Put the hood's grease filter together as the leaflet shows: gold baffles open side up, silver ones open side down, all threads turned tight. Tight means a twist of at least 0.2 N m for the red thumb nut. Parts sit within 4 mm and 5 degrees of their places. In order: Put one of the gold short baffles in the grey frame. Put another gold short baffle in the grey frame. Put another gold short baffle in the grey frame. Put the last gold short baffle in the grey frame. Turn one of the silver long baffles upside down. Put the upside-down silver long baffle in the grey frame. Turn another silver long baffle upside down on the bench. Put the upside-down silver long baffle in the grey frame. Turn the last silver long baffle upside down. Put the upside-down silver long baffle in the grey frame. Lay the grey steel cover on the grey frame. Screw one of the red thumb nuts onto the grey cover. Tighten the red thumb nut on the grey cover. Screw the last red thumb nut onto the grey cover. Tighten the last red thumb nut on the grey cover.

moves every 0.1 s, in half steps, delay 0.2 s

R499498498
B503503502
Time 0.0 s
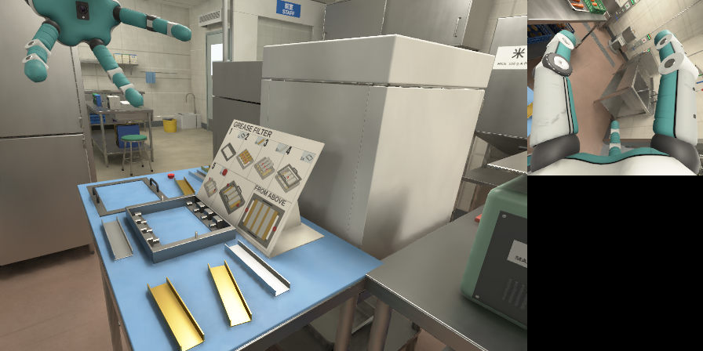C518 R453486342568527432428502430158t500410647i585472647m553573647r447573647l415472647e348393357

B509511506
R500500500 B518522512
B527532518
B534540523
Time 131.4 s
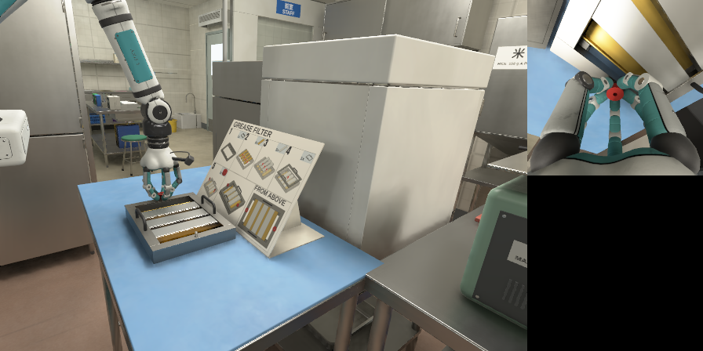C518 R422586462500600500408500462021t500481646i518494646m511515646r489514646l483494646e386432436

hold
R500502497500508500500
R500500497500544500500
R500498497500582500500
R500498497500602500500
R500498497502606499500
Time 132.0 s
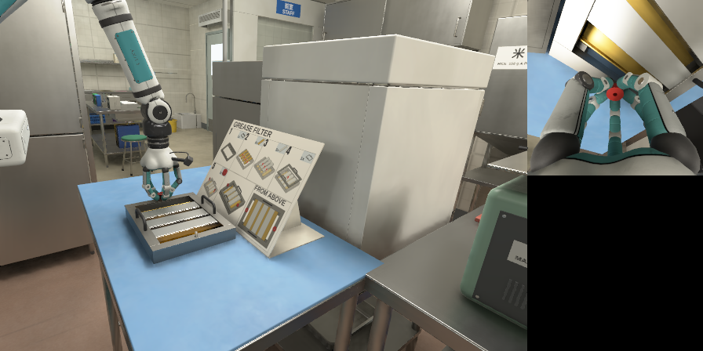C518 R422586462500600500402500482021t500481646i518494646m511515646r489514646l482494646e386432436

R500498497502606499500
R500498497500606500500
R500500497500606500500
R500500497500604500500
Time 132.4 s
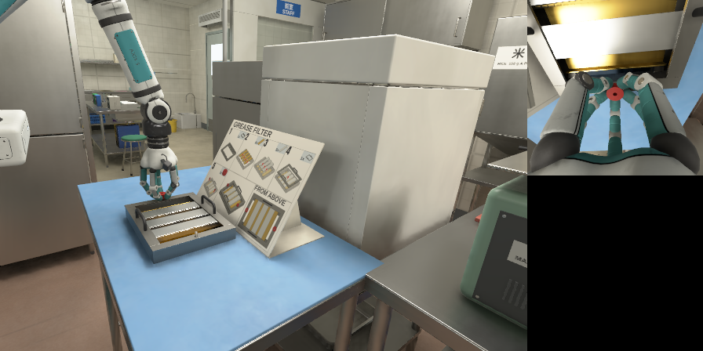C518 R422586462500600500412500548021t500481646i518494646m511515646r489514646l482494646e386432435

R499498496500604500500
R499498496500606500500
R499500496500606500500
R499500496500604500500
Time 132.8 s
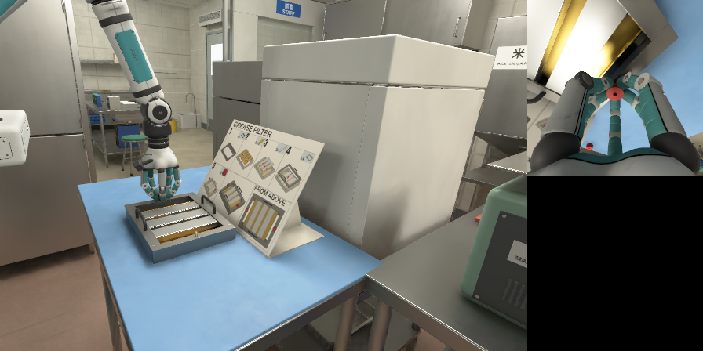C518 R422586462500600500471500596021t500481646i518494646m511515646r489514646l482494646e386432436

R499498496501604502500
R499500496501606502500
R497500497500606500500
R497498497500606500500
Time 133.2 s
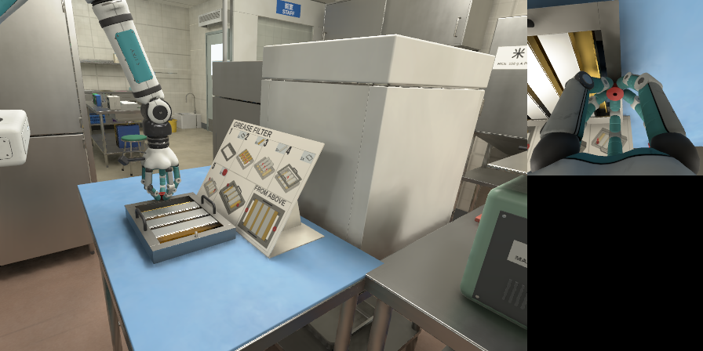C518 R422586462500600500547500588021t500481646i518494646m511515646r489514646l482494646e386432436

R499498498500606500500
R499500498500604500500
R499500498500604500500
R499498498500606500500m491488492r507488493l515501492
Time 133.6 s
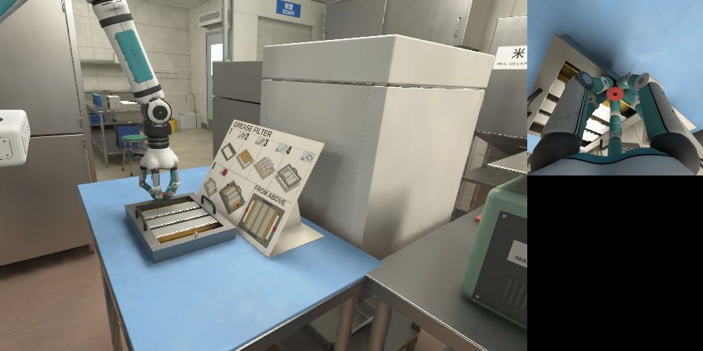C518 R422586461500600500596500529021t500481646i518494646m511515646r489514646l482494646e386432436

R499498498500606500500
R499500498502604499500
R499500498502604499500
R499498498500606500500
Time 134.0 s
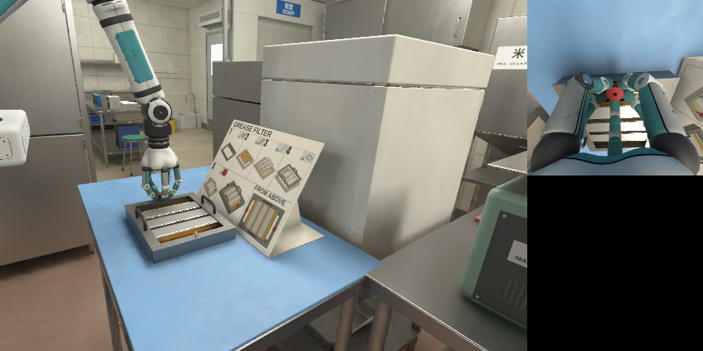C518 R422586461500600499589500454021t500481646i518494646m511515646r489514646l482494646e386432436

R499500498500606500500
R499500498500606500500
R499498498502606499500
R499500498502604499500
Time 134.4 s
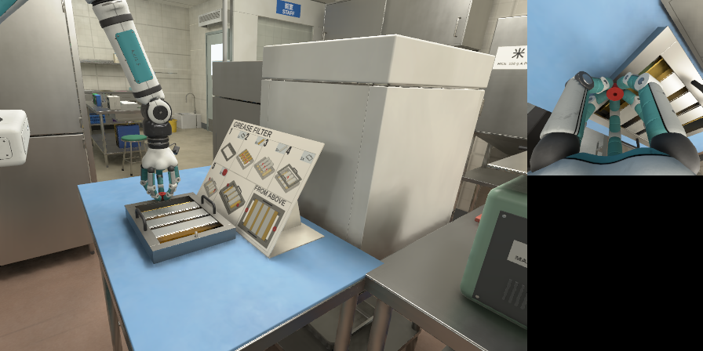C518 R422587461500600500531500405021t500481646i518494646m511515646r489514646l482493646e386432436

R499500498500604500500
R500498497500596500500m493487492r508489493l515502492
R500500497500558500500
R500500497500520500500
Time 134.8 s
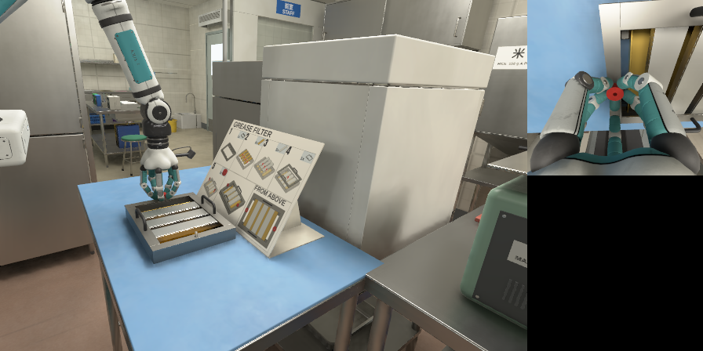C518 R422587461500600500447500415021t500481646i518494646m511515646r489514646l482493646e386432436

hold
hold
Rt500507496i491504495m495491494r506492495l511502494
R502498499502498499500t500502499i497501499m498497499r502498499l503501499
R502498499502496499500t500499500i501500500m500501500r500501500l499500500
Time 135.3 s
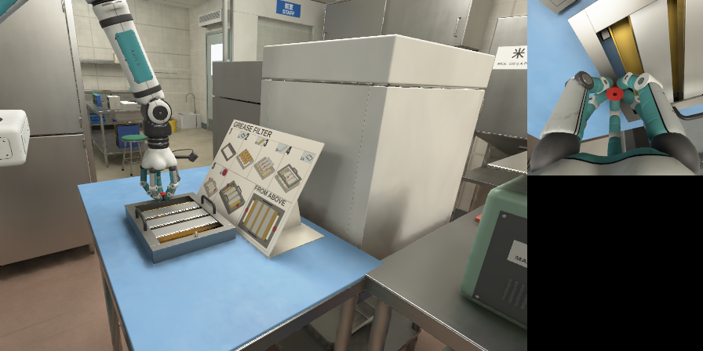C518 R422587461500600500434500425021t500481646i518494646m511515646r489514646l482493646e386432436

R500500497500490500500
R499500498500456500500t500499500m501500500r500500499
R499500498500418500500t500499500i501499500m501500500r500500499l500499500
R500498497500398500500t500497500i503498500m503502500r499503500l497499500
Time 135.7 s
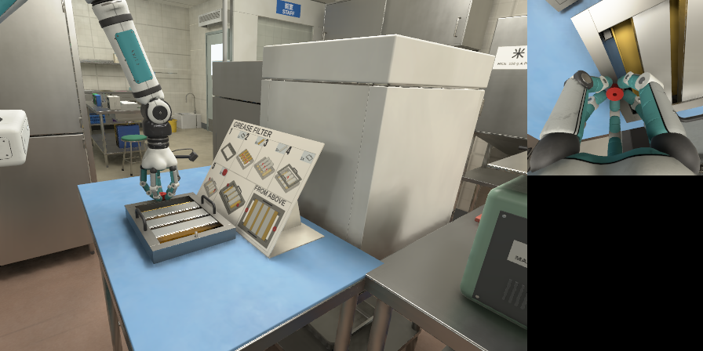C518 R422587461500600500439500421025t500479646i519494646m511517647r488516647l480493647e386432436

R500498497500394500500t500496500i504498500m503503500r498504500l496499500
R500498497500394500500t500498500r498503500
R499498498500396500500t500499500m502502500r498503500l497499500
R499498498500396500500t500499500m501502500
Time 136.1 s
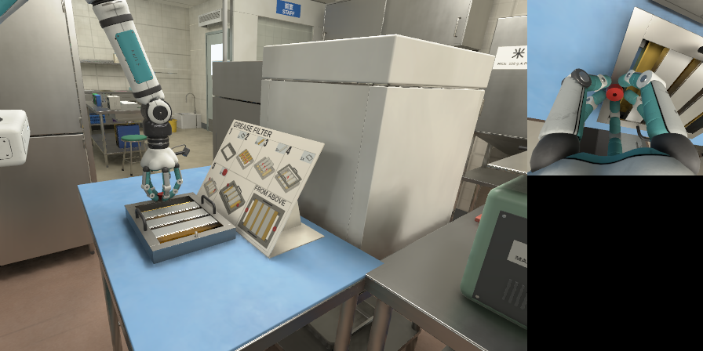C518 R422587461500600500509500400031t500476646i522492646m514519647r486518646l478492647e386432436

R497498497500394500500i501500500
R499498496500394500500l499500500
R500498497501396502500t500499501
R500498497501396502500
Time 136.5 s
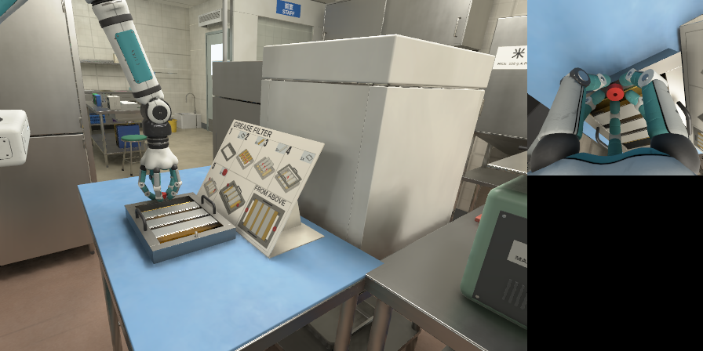C518 R422587461500600500577499436035t500475646i524492646m515521647r485520647l476491647e386432436

R499498498500394500500
R499498498500394500500
R499498498500396500500
R500498497500396500500
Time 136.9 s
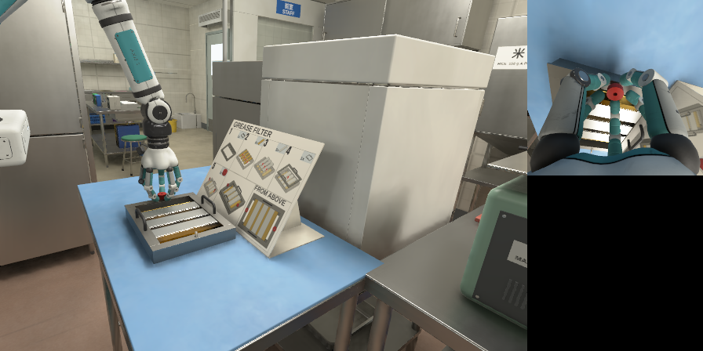C518 R422586461500600500600500508036t500474647i524492646m515521647r485521647l475492647e386432436

R500498497500394500500
R500498497500394500500
R499498498500396500500
R499498498500396500500
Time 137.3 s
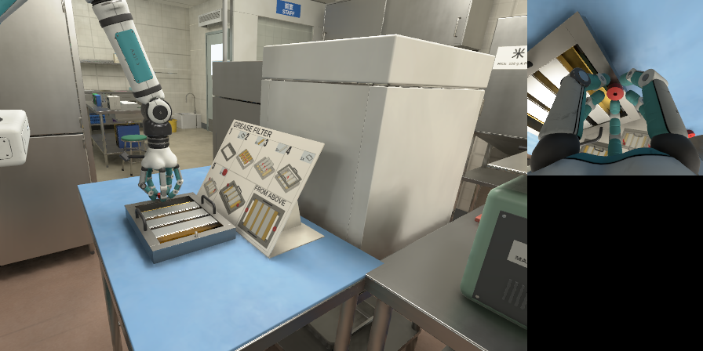C518 R422586461500600500565500576036t500474647i524492646m515521647r485521647l475492647e386432436

R500498497500394500500
R500498497500394500500
R499498498502396499500
R499498498502396499500
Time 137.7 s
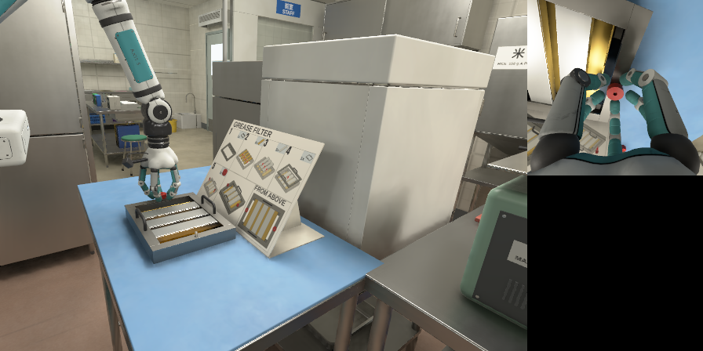C518 R422586461500600500483500599036t500474647i524492646m515521647r485521647l475492647e386432436

R500498497500396500500
R500498497500394500500
R499498498500394500500
R497498497500396500500
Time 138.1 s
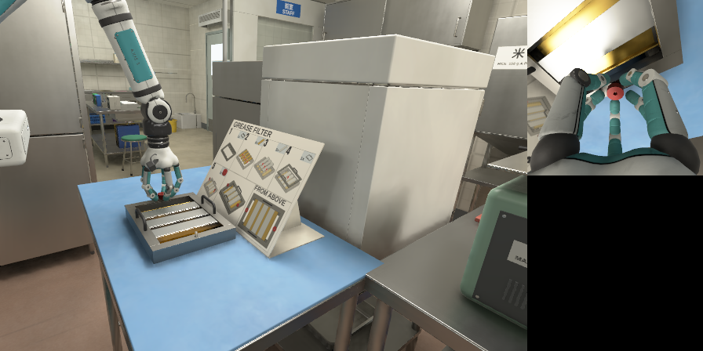C518 R422586461500600500425500566036t500474647i524492646m515521647r485521647l475492647e386432435

R500498497500396500500
R500498497500394500500
R499498498500408500500
R499498498500446500500
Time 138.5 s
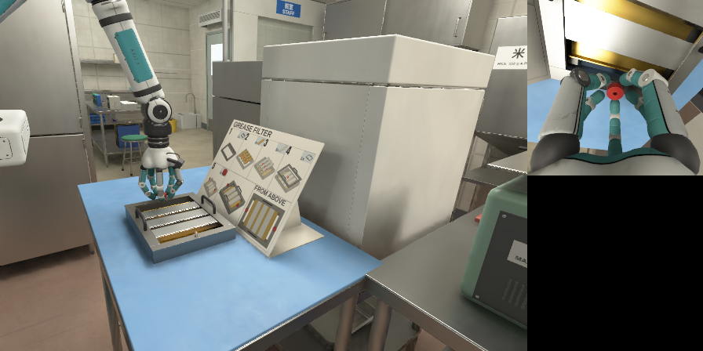C518 R422586461500600500400500495036t500474647i524492646m515521647r485521647l475492647e386432435

hold
hold
Rt500501500m499499500r501500500l501501500
R499500496502504499500t500505500i496502500m497497500r503497500l504502500
